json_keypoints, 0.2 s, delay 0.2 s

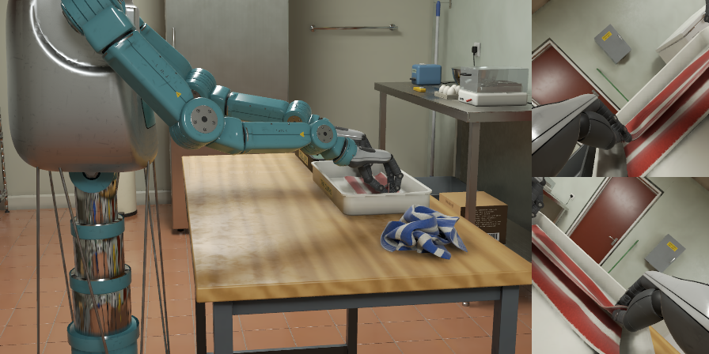R 666 -138 39, 39 8 -92, 91 8 40, 0, tips 13 45 122, 17 54 125, 4 54 124. L 683 140 38, 39 -8 -92, -91 13 -40, 0, tips 9 -51 121, 20 -39 121, 4 -56 128. Base. Camera 177 -1777 437, 12 97 -21, 99 -13 -1
{"right": {"points": [619.1, -147.5, 148.9, 656.9, -138.3, 35.0, 675.2, -136.7, 42.9], "thumb": [13.5, 44.9, 121.7], "index": [16.9, 54.3, 124.9], "middle": [3.6, 54.2, 123.8]}, "left": {"points": [635.9, 149.3, 148.0, 674.0, 141.1, 34.1, 692.2, 138.5, 42.1], "thumb": [9.1, -51.4, 120.8], "index": [20.2, -39.4, 121.4], "middle": [3.9, -55.8, 127.9]}, "base": [0.0, 0.0, 0.000]}

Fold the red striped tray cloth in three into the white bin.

{"right": {"points": [606.8, -146.6, 140.7, 641.1, -137.8, 25.6, 660.1, -136.1, 33.3], "thumb": [18.1, 63.3, 112.6], "index": [19.8, 36.6, 117.0], "middle": [4.2, 48.3, 120.9]}, "left": {"points": [624.3, 150.0, 140.9, 658.5, 142.2, 25.7, 676.9, 139.6, 33.0], "thumb": [17.6, -70.0, 111.6], "index": [18.7, -31.1, 116.9], "middle": [4.8, -41.6, 120.3]}}
